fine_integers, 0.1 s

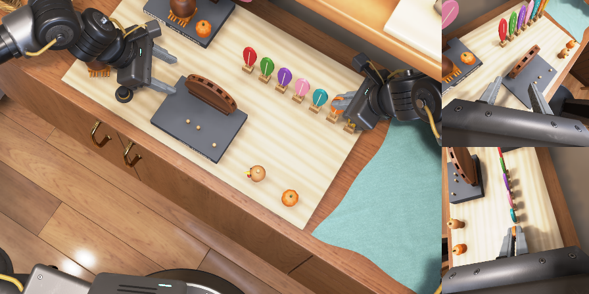R 636 -135 114, 11 49 -87, 98 -21 0, 5. L 566 208 122, 20 -59 -78, -94 -34 2, 56. Camera 137 -52 1278, 27 9 -96, 35 -93 1
63649,-13474,11389,-21404,-17372,-5764,501,56602,20808,12150,21715,-15078,7450,5615

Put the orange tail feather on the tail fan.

62876,-11515,14418,-21154,-17155,-6107,28,56264,22683,12242,23287,-13230,7938,6015
